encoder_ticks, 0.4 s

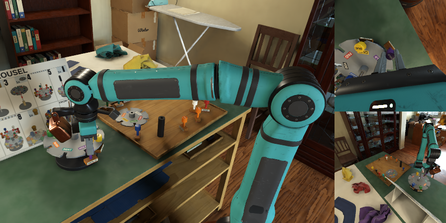R joints -37 -7 109 0 78 -30, 478 316 938, 0 0 -100, -92 38 0, 22. Camera -179 600 1523, 62 -58 -53, -65 -76 7
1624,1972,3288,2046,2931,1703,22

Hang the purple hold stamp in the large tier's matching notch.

1644,1999,3272,2046,2920,1683,0
